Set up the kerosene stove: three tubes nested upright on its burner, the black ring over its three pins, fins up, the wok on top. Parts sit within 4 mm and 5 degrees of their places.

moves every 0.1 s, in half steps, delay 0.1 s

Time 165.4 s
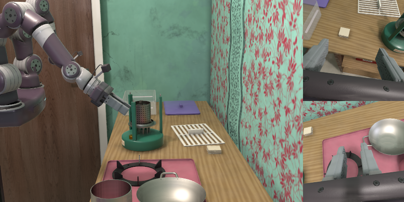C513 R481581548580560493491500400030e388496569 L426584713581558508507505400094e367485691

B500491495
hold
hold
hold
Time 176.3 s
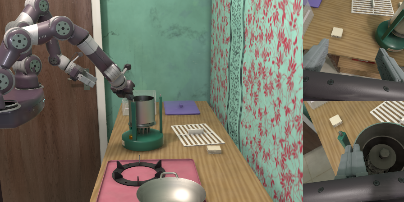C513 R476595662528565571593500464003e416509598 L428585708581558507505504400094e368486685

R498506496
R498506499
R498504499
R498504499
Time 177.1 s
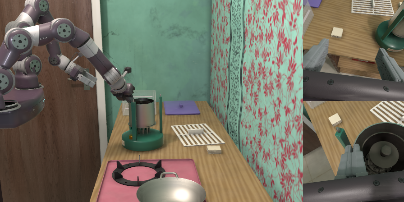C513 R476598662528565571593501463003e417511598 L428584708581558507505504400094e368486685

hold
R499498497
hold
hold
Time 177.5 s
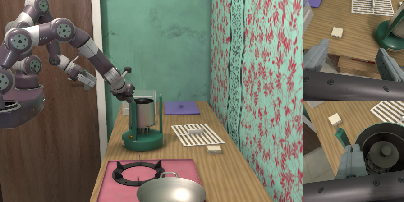C513 R476598662528565571593501463003e417511598 L428585708581558506505504400094e368486685

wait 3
R496498499
R496498499500500500510
R496498499500500500509
hold
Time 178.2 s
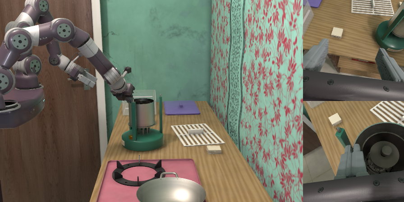C513 R476598662528565571593501463013e417511598 L428585708581558507505504400094e368486685

hold
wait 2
R497480498
R497462498
R497448498
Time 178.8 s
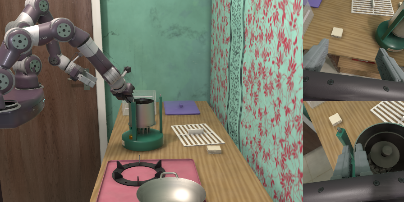C513 R476597662528565571593501463012e416510598 L428585708581558506505504400094e368486685

R497440493
R498446477500504500500
R496460456500506500518
R492470430500510500500
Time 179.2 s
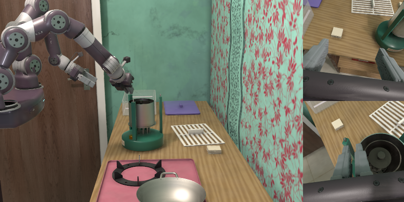C513 R476586660529565570592500461012e412502595 L428585708581558506505504400094e368486685

R492478405499514502500
R491492392499516502500
R489508391499516502500
R489530394497516501500
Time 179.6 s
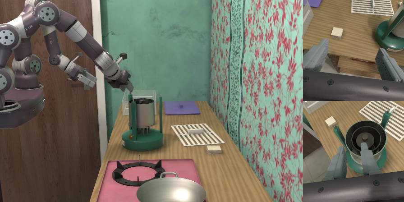C513 R475581641536565567588501453030e407496586 L428584708581558506505504400094e368486685

R490546397497516501500
R489554401499516502500
R490556404500518500500
R487560405498518499500
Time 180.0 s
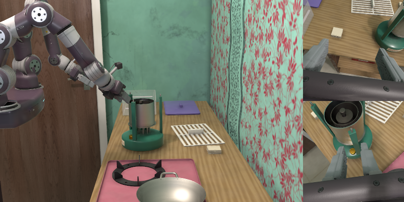C513 R473590619543566562582501442030e406497577 L428584708581558506505504400094e368486685

R486560403497518501500
R486558403497520501500
R486560403497520501500
R484560402497520501500
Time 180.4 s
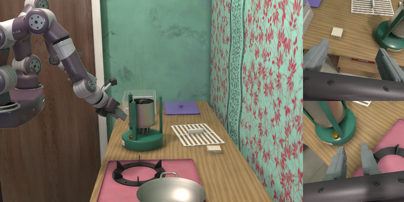C513 R470602598551566555573500432030e407503568 L428584708581558506505504400094e368486685

R484560402499520502500
R484562402499522502500
R484560405497522501500
R483556411497520501500
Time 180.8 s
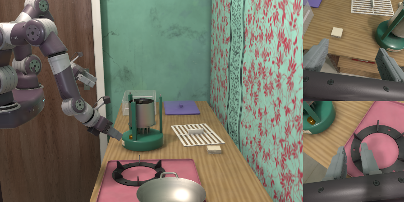C513 R467616577558567547562501422030e410512556 L428584708581558506505504400094e368486685

R484554419497518501500
R488544439497514501500
R492530461497510501500
R493516481
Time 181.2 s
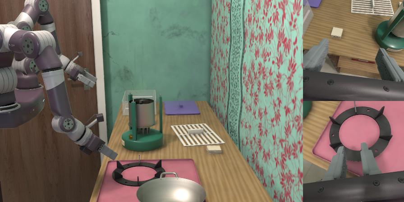C513 R465627561563567539552500415030e410522546 L428584707581558506505504400094e368486685

hold
R498500499500502500500
hold
R500500500
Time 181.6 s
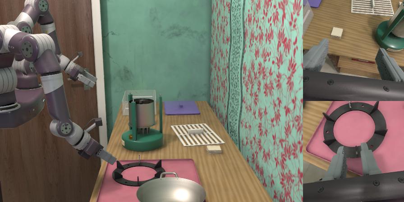C513 R464629558564568537550500413030e410523545 L428584707581558507505504400094e368486685

R498514499
R498532499
R499548497
R499556497500498500500
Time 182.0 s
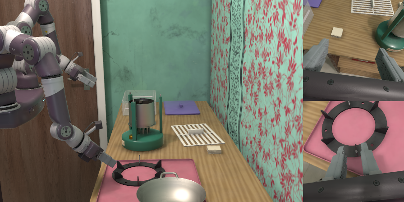C513 R464633558564568537550500413030e411527544 L428584707581558507505504400094e368486685

R498548499
R502532501
R505520503
R508514506
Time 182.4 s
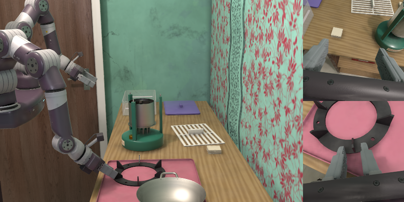C513 R465643558563568538551501414030e414537542 L428584707581558507505504400094e368486685

R510512507
R510510507
R504506505
hold
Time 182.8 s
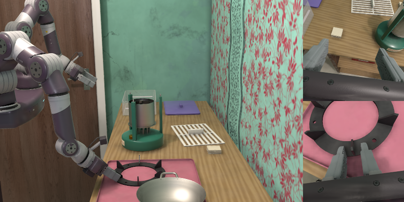C513 R467646559563568538551501414030e416540544 L428584707581558507505504400094e368486685

hold
R500498500498500499470
hold
hold
